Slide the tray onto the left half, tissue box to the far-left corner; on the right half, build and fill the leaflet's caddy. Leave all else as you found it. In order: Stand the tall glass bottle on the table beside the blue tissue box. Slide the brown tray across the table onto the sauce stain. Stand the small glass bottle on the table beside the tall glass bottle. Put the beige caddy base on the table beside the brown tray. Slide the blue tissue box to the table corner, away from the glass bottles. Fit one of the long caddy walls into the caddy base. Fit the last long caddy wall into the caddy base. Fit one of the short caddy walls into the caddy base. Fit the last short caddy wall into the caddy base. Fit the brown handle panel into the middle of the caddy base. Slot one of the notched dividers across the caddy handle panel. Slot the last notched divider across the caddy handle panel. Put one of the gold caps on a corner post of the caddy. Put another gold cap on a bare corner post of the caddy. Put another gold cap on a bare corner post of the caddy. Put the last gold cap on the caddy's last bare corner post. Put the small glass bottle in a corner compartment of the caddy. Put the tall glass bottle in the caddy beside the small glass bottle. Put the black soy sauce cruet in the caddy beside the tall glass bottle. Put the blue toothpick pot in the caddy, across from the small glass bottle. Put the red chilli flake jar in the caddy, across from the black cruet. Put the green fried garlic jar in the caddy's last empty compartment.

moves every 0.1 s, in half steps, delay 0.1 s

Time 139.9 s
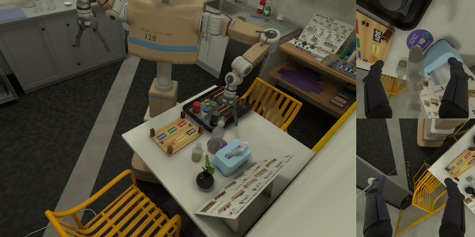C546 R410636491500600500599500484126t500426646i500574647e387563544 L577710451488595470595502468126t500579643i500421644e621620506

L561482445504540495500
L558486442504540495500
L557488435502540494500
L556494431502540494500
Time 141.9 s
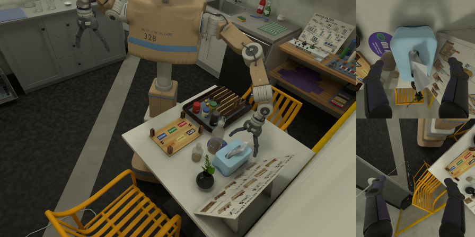C546 R410636491500600500599500484126t500426646i500574647e387563544 L598723422479597484563501422126t500579643i500421644e597631484

L482540496
L486538497
L490530499
L494518500
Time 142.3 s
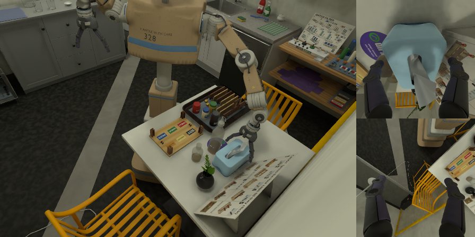C546 R410636491500600500599500484126t500426646i500574647e387563544 L595732420479596484563500422126t500579643i500421644e591639482

L497508503
hold
L499496504
hold
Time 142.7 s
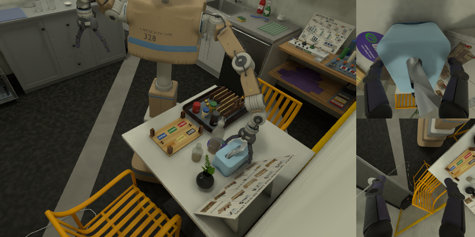C546 R409636491500600500599500484126t500426646i500574647e387563544 L595733420480596483563500422126t500579643i500421644e589641482

hold
hold
hold
L497494508
hold
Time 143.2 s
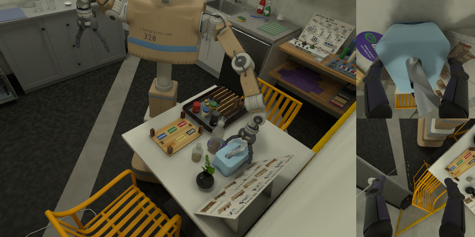C546 R409636491500600500599500484126t500426646i500574647e387563544 L595733420480596483563500422126t500579643i500421644e589641482

hold
hold
L495496507t500493502i500506503
L493496508503500499500t500482503i500512503
Lt500486502
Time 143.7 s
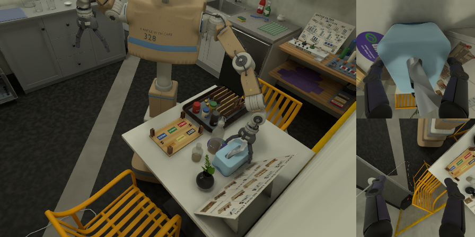C546 R410636491500600500599500484126t500426646i500574647e387563544 L595733420480597484563500422126t500572645i500426646e589640482

Lt500493501i500511501
Lt500494500i500512500
L499494508t500494500i500512500
L509494516498498499500t500498500i500511500
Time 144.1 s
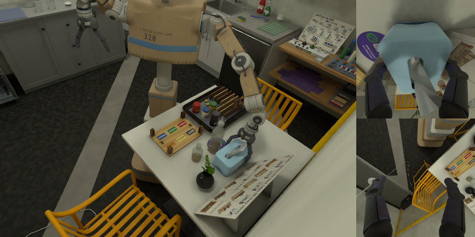C546 R409636491500600500599500484126t500426646i500574647e387563544 L595733420480597485563500422107t500563646i500439646e589640482

L520494528498494499500t500503501i500505501
L535494544499492502500t500496503i500512503
L545494554499488502500t500487503i500518502
L552494563499486502500t500485503i500518502
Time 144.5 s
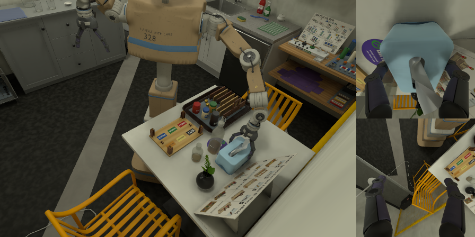C546 R409636491500600500599500484126t500426646i500574647e387563544 L601733427481597482567500426107t500565647i500441647e602636488

L555496566499486502500t500484501i500522500
L557496567497484503500
L557496567497482503500i500523500
L560494563497478503500i500524501
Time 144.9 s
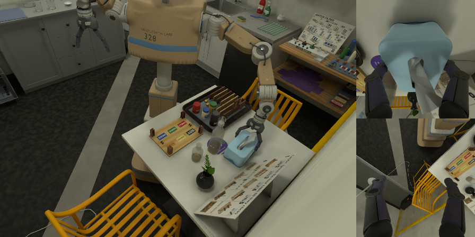C546 R410636491500600500599500484126t500426646i500574647e387563544 L614733440482596479575500434105t500562647i500440647e616633501

L561494557496476505500
L561496551494474504500
L558494541494472504500
L554494534495472502500
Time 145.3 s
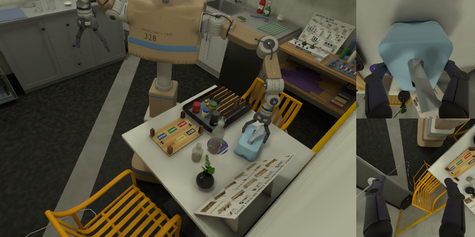C546 R410636491500600500599500484126t500426646i500574647e387563544 L627733450484595472586500450105t500563646i500440647e624632513

L550494528495470502500
L547494523493470502500
L546496520493472502500
L545496518493472502500
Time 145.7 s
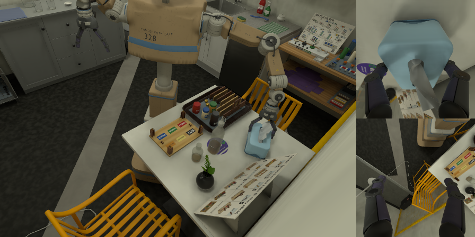C546 R410636491500600500599500484126t500426646i500574647e387563544 L637733454489593466595500469105t500563646i500440647e627631519

L544494513491470501500
L541494510491470501500
L541496510491470501500
L540496508491470501500
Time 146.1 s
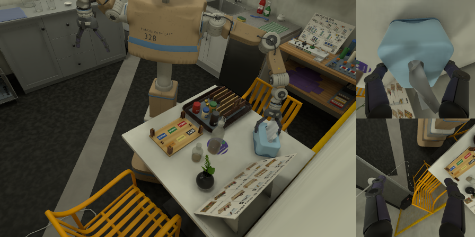C546 R410636491500600500599500484126t500426646i500574647e387563544 L646733456495591459599500489105t500563646i500440647e628631523

L540496506492470499500
L539494505492472499500
L539494505492470499500
L537494502491472497500
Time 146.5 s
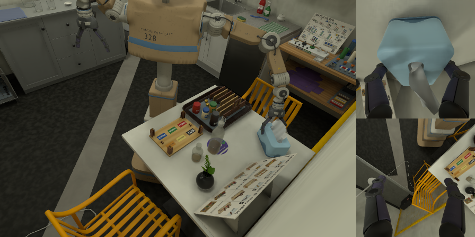C546 R410636491500600500599500484126t500426646i500574647e387563544 L655733456504589455599500510105t500563646i500440647e629632524

L538496501491470497500
L536496500492472497500
L536496500491470497500
L537496498491470497500
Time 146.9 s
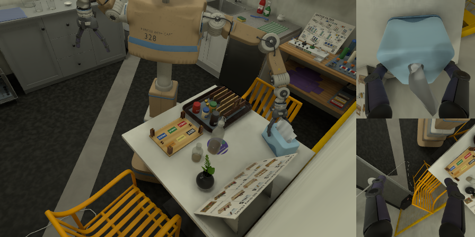C546 R410636491500600500599500484126t500426646i500574647e387563544 L664733456516586452595500531105t500563646i500440647e629633524

L535496497491472497500
L535496495491472495500
L534494495491472495500
L533496497491472495500
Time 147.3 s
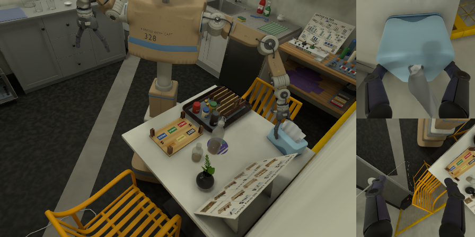C546 R410636491500600500599500484126t500426646i500574647e387563544 L672733454528583452587500550105t500563646i500440647e627636522

L531496496491474495500
L527496497494478494500
L520494496496482494500
L515494499495488496500
